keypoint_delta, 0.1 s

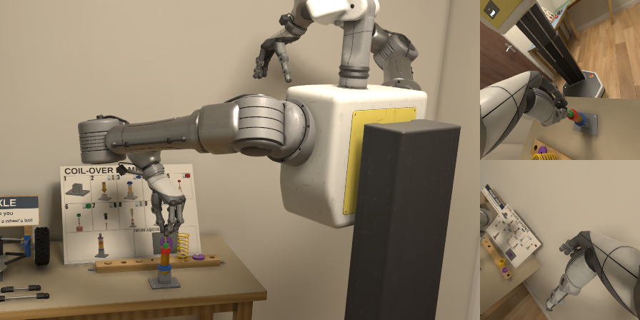R 103 150 1878, 0 100 0, -65 0 76, 104, tips 9 -10 133, 25 112 135, 7 113 135, -11 113 131. L -168 572 1685, 1 100 1, -83 0 56, 2, tips 17 -42 133, 27 -63 135, 6 -59 134, -12 -47 60. Base. Camera 734, 1 21 98, 100 -6 0

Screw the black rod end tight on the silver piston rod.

R500500500500500500500500500t500500500 L501497500493500499503500498t500501500i500499500m500500499r500500500 B500500500
